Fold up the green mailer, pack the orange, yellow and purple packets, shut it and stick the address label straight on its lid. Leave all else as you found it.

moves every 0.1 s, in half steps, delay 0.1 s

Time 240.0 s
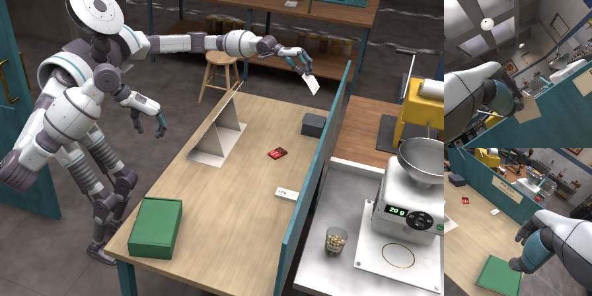C536 R444722576501600509599500488045t522525654i530591655m506591655e337741536 L607738725560567456446574540000t522452653i530435654m506437655e473747828

L422508419499498498500
L421516422
L420522424497498499500
L420528424
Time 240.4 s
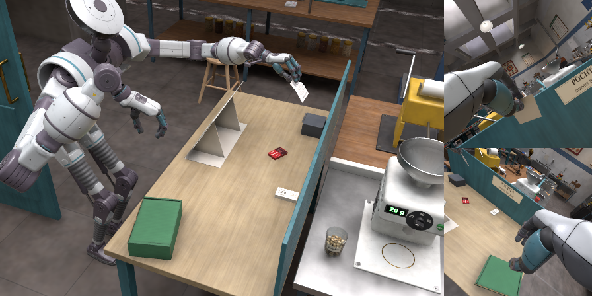C536 R444722576501600509599500488045t522525654i530591655m506591655e337741536 L589740707561566457446575539000t522452653i530435654m506437654e472762823

L421530426499498498500
L421532426499498498500
L419534427499498498500e493564460
L419536427499498498500e491564456
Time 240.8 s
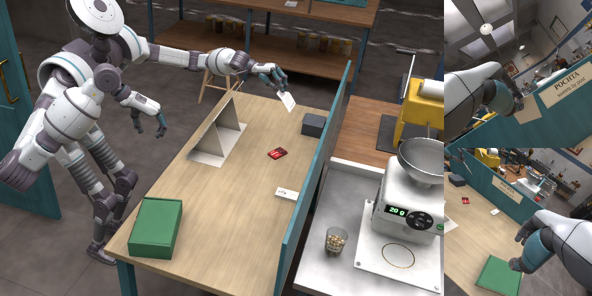C536 R444722576501600509599500488045t522525654i530591655m506591655e337741536 L575745694563565457446576537000t522452653i530435654m506437654e470773818

L419536427499498498500e490566452
L418538429499498498500t500497499e485570448
L419538431499496496500i499502499e484570444
L417538432499496496500e480570439
